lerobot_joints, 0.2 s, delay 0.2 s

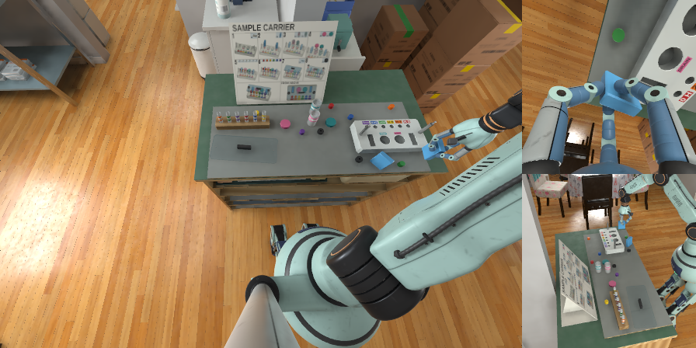R joints 55 35 90 8 51 -48, 305 -450 936, 0 0 -100, 98 -20 0, 17, tips 0 -15 145, 15 8 146, -16 8 146. Torso joints 270. Base. Camera 28 207 1493, 36 -2 -93, -4 -100 0
{"j1.pos": 54.6, "j2.pos": 34.9, "j3.pos": 89.8, "j4.pos": 8.4, "j5.pos": 50.7, "j6.pos": -48.1, "grip.pos": 12, "thumb_x.pos": 0.0, "thumb_y.pos": -15.3, "thumb_z.pos": 145.2, "index_x.pos": 15.2, "index_y.pos": 7.7, "index_z.pos": 145.8, "middle_x.pos": -15.6, "middle_y.pos": 8.1, "middle_z.pos": 146.0, "t1.pos": 269.7, "forward.pos": 0.0, "left.pos": 0.0, "turn_left.pos": 0.0}

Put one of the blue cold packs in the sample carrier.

{"j1.pos": 49.7, "j2.pos": 37.8, "j3.pos": 79.8, "j4.pos": 6.7, "j5.pos": 57.3, "j6.pos": -49.5, "grip.pos": 2, "thumb_x.pos": 0.0, "thumb_y.pos": -5.5, "thumb_z.pos": 140.5, "index_x.pos": 0.2, "index_y.pos": 0.3, "index_z.pos": 137.7, "middle_x.pos": -0.1, "middle_y.pos": 0.1, "middle_z.pos": 138.0, "t1.pos": 269.7, "forward.pos": -0.2, "left.pos": 0.1, "turn_left.pos": 0.0}
